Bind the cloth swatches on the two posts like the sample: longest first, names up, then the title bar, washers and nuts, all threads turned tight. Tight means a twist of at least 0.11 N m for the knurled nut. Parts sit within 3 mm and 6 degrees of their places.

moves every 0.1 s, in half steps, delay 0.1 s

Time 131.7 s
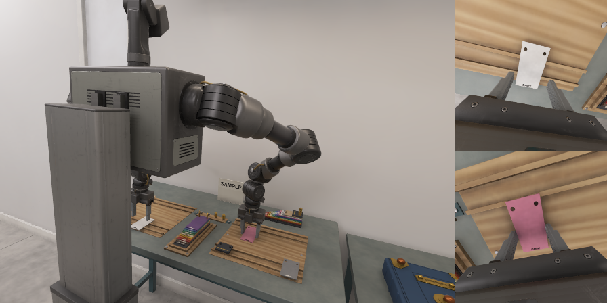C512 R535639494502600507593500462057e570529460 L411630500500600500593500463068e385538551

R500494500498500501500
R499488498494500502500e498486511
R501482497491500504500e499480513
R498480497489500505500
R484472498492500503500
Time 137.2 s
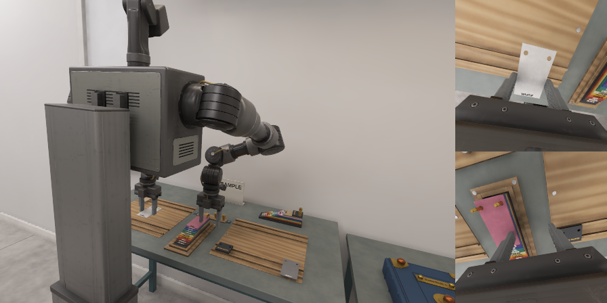C512 R494625484500600500593500463068e549529481 L424620500500600500593500463057e400531552

R594500436 L608484492e612448477
R594500436 L611496492e596464471
R596500435 L613500491
R594500436e582478396 L614500493
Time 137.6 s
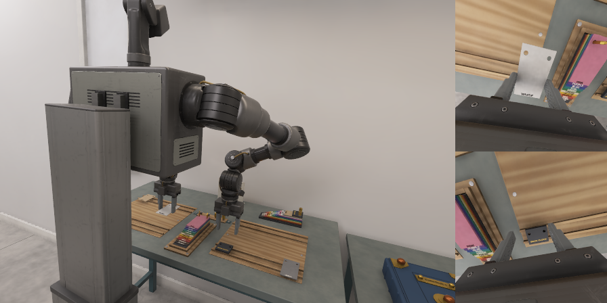C512 R511625473500600500593500463068e563528469 L444618499499600500593500463057e416524548

R593500434e574474389 L611500492
R594500436 L606500493
R594500436 L599500493
R593500434 L579498495
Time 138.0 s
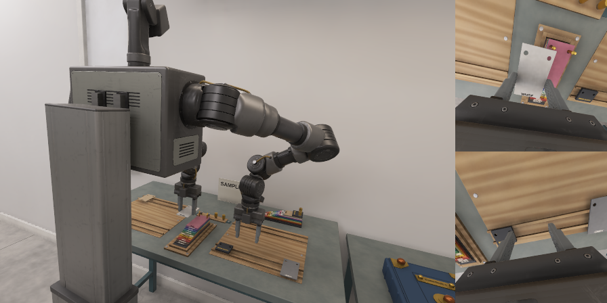C512 R533625459500600500593500463068e582522440 L468618497499600500593500463057e433522539

R593500434 L555500496
R592500435 L529508500
R591500438 L512514499
R586502442
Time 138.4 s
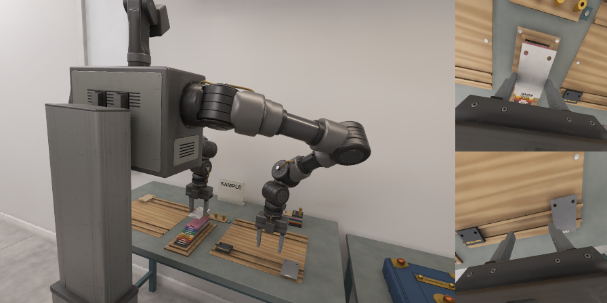C512 R551625446500600500593500463068e588516414 L476620497500600500593500463057e437523535

R579508449 L500504500
R561520458
R541528472
R522522485 L498500501
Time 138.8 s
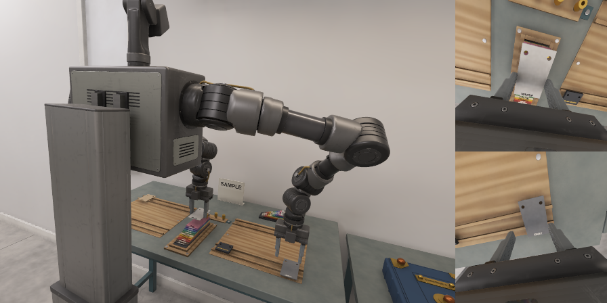C512 R564628437500600500593500463068e588514401 L476620497500600500593500463057e437524535

hold
hold
R497500499
hold
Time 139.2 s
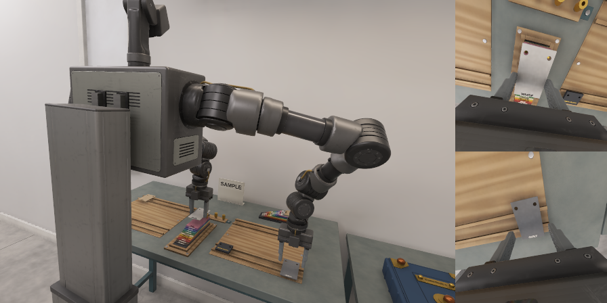C512 R565630437500600500593500463068e588514401 L476620497500600500593500463057e437524535

R498506497 L500502500
R495518496500502500500 L500506500
R492530496 L500510500
R494536499 L499512498
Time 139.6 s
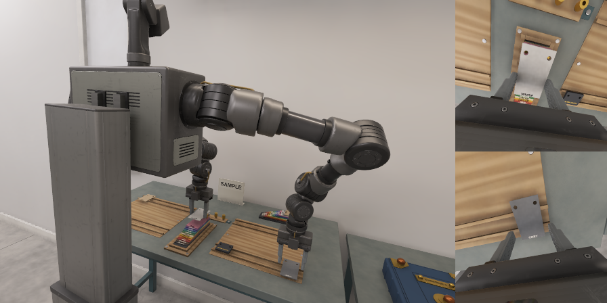C512 R565633436500600500593500462068e588516402 L476621497500600500593500463057e437524534

R497532499 L499518498
R500522500 L499524498
R500512500 L498528501
L498526501
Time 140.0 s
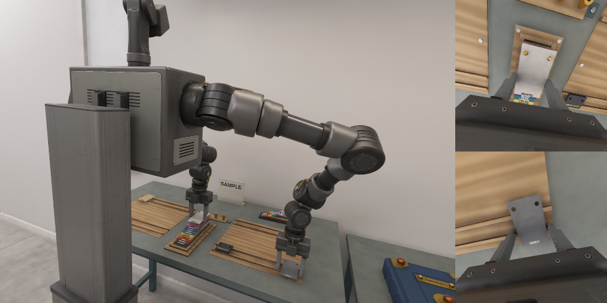C512 R564638436500600500593500462068e587519404 L476626497500600500593500463057e437527533

L498518501
hold
hold
R500500500500500500479 L500500500500498500511
hold
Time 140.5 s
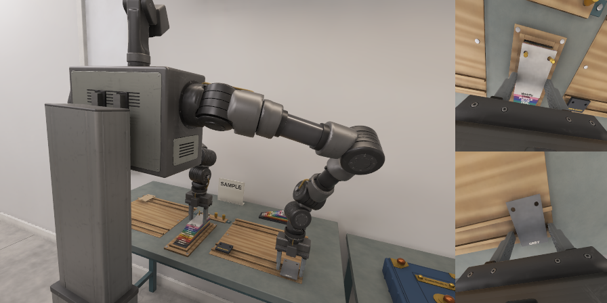C512 R564638436500600500593500462068e587519404 L476628497500600500593500463057e437529533

R500502500 L500500500500500500500
hold
hold
hold
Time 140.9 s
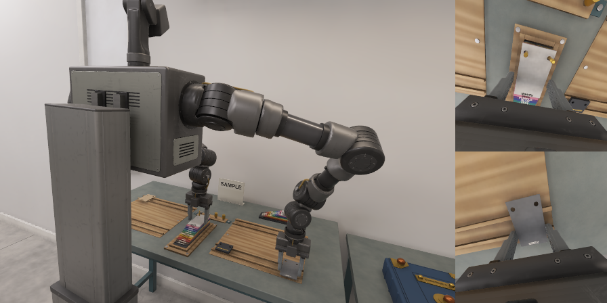C512 R564638436500600500593500462057e587519404 L476628497500600500593500463068e437529533

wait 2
R495480503 L493482504
R488458508 L483464514
R474428518 L462464533
R457414529 L442478549e449474549
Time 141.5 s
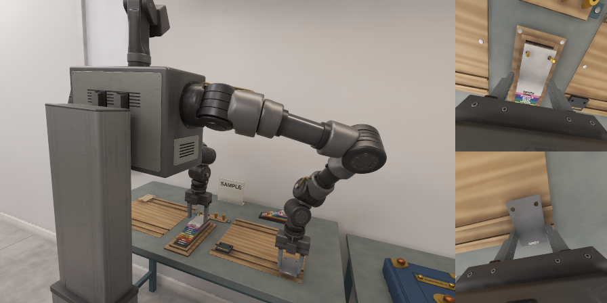C512 R563633437500600500592500462057e588516402 L474624499500600500593500463068e434525537

R435422547 L424490566e430476557
R418444558 L415498577
R407472566 L411502582
R403490571 L410502581
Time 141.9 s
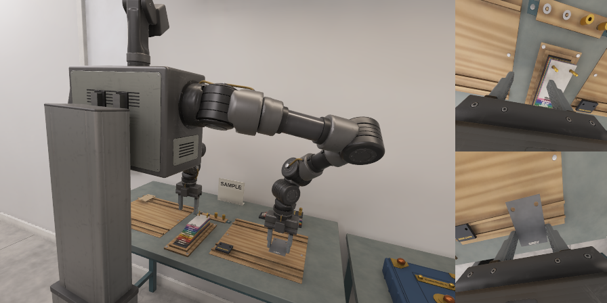C512 R550619446500600500592500462057e588515416 L459622512500600500593500463068e417522549

R402500569e471528650 L409500579
R402500566 L409500579
R402498566 L409500579
R401498567 L410500578e396476525
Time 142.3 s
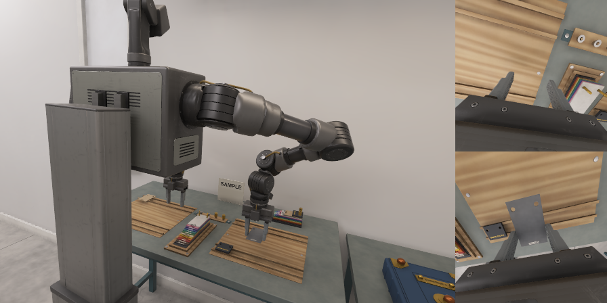C512 R530618460500600500593500462057e580521445 L440622528500600500593500463068e395518557

R402500569 L409500579
R404500568 L410500581
R404500568 L410500578
R402500566e405508603 L410500581
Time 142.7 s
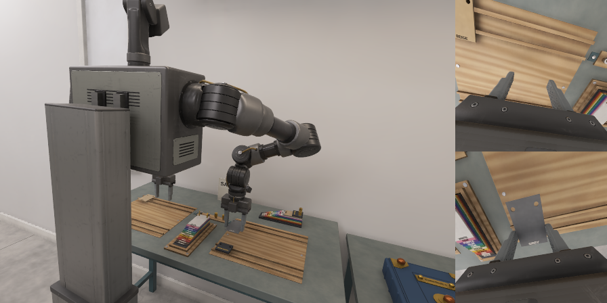C512 R510618474500600500593500462057e563525470 L422622543500600499593500463068e373514559

R402500566 L410500578e402494491
R404498568 L411502580e406498486
R405498567e402490574 L415510575e425500486
R412500560e405480567 L422522567e448502487
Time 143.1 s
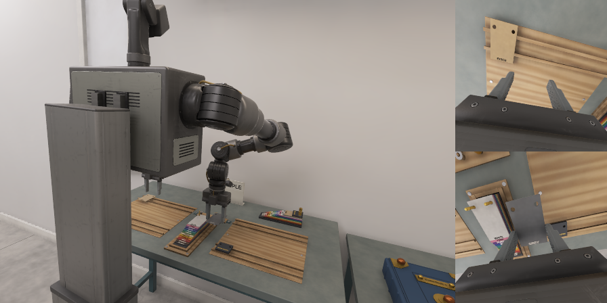C512 R490618487500600500593500462057e543525487 L404622559500600499593500463068e355513557

R430500550e422484548 L438536552
R450500536501498502500 L461540536
R472508519 L482528517
R488514508 L496510505
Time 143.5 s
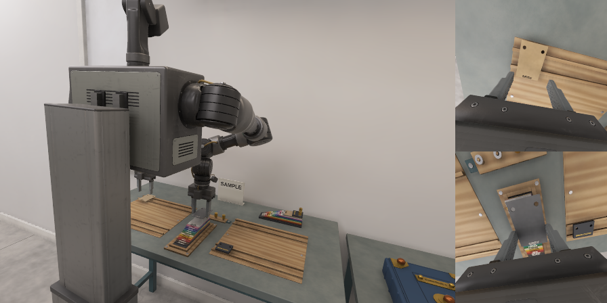C512 R477619496500600500593500463057e531523494 L392629569500600499593500463068e351516555

hold
R500504500
hold
hold
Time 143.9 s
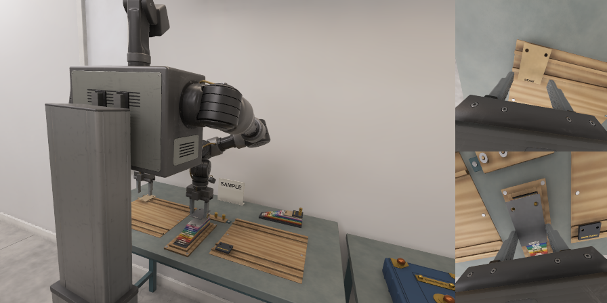C512 R476620497499600500593501463057e531524494 L392630569500600500593500463068e351516555

hold
R500502500 L502512499
R499506498 L502524499500502500500e502524496
R499510498 L501534497e499538491
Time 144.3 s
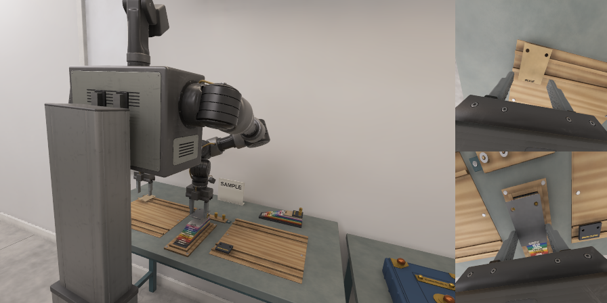C512 R476621497500600500593500463057e531525494 L392630569500600500593500463068e352516555

R499514498 L498534501
R500518500 L498526501
R499524498 L500518500
R502524499
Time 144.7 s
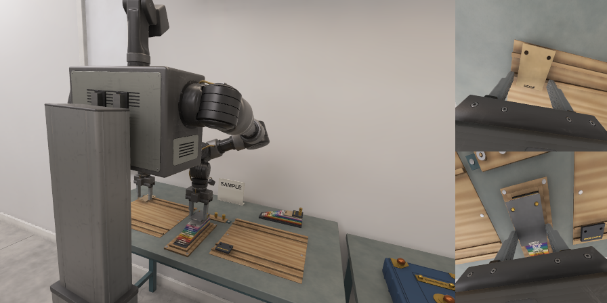C512 R476624497500600500593500463057e530528493 L392637569500600499593500462068e352523554

R502520499500500500500 L502502499
R501514497
hold
hold
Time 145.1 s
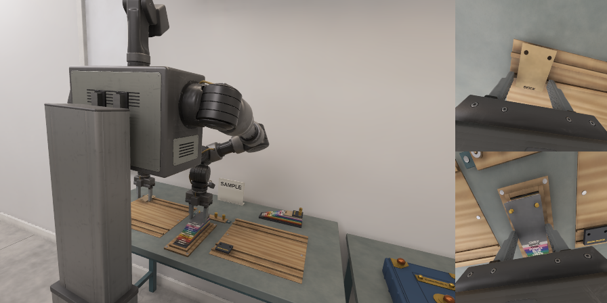C512 R476627496500600500593500463057e530529492 L392638569500600500593500462068e353523554

R500506500502500499511 L501500502500500500479
hold
L500502500
hold
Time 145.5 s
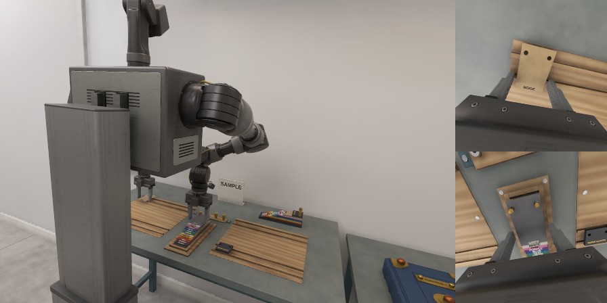C512 R476627496500600500593500463068e530530492 L392638569500600500593500462058e353523554

hold
hold
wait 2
R509482489 L504480495
R521468478 L512456489
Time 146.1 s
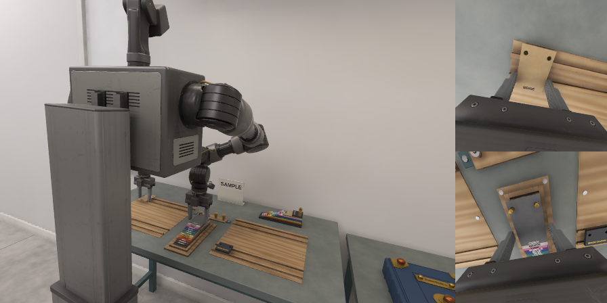C512 R476627496500600501593500463068e530529492 L392638569500600500593500462057e352523554

R541466460 L526426478
R554476441 L542412462
R570488428 L562422446
R575496422e573494455 L578448433e550478517
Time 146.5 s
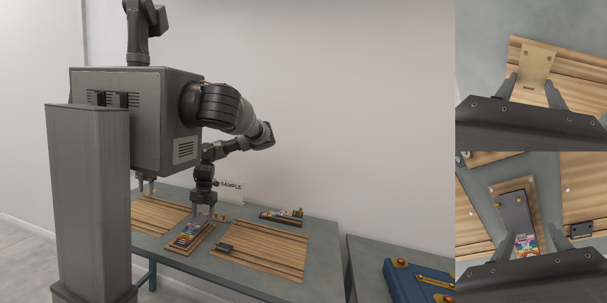C512 R484621488500600501593500463068e542526488 L398623564500600500593500463057e352515555

R577500421 L588474423e572496517
R576502424 L591490421500500500500e588512513
R571514427 L592500418e595522508
R562524434 L590502419e602520504
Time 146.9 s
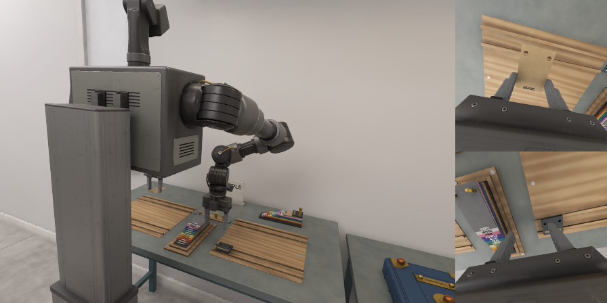C512 R498621474500600501593500463068e553526479 L413618551500600500593500463057e363515558

R547534449 L590500419
R532536466 L590500419
R518526483 L592500418
L591500421
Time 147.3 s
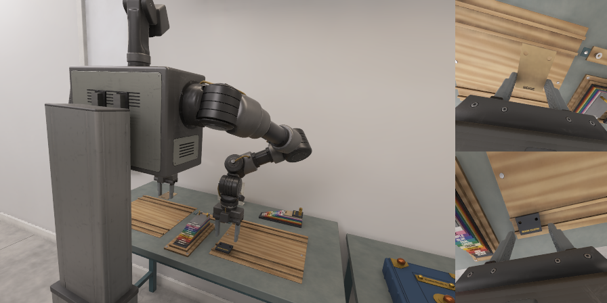C512 R509628463500600500593500463068e565531465 L434618532500600500593500463057e390520557

L590500422
L589500420
L589498418e612510455
L590498419
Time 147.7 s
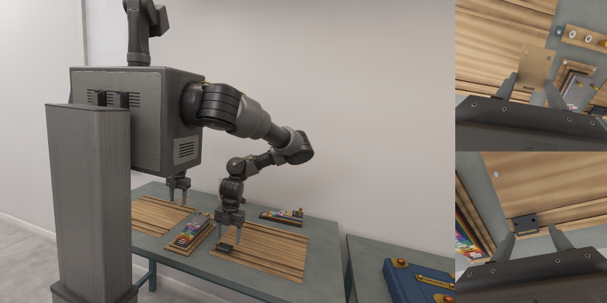C512 R509628463500600500593500463068e565531465 L453618517500600500593500463057e413524550

L590500419e610496442
L585500425e602486440
L568500440e581486448
L550500456499498498500e552500460
